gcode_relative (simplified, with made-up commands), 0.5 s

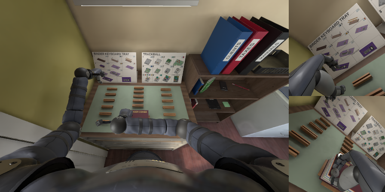R 369 128 103, 0 0 -100, 100 -1 0, 22, tips 17 28 124, 24 64 125, 6 66 125, -10 43 57, -22 42 52. L 680 339 169, 17 0 -98, -98 1 -17, 48, tips 15 -15 124, 24 -78 126, 6 -78 126, -10 -40 66, -21 -39 59. Base. Head 0 54. Camera 123 1 716, 58 0 -81, 0 -100 0

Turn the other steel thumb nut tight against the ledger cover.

T1 G91 G1 X0.2 Y-0.4 Z0.0 A-0.2 B0.2 C50.9 S28.0
T1 M100 (thumb) -1.0 -1.4 0.1
T1 M100 (index) 0.0 2.5 0.0
T1 M100 (middle) 0.0 1.3 0.0
T1 M100 (ring) 0.1 -1.6 2.8
T1 M100 (little) -0.5 -1.3 3.5
T2 G91 G1 X0.0 Y0.0 Z0.0 A0.0 B0.0 C0.0 S49.0
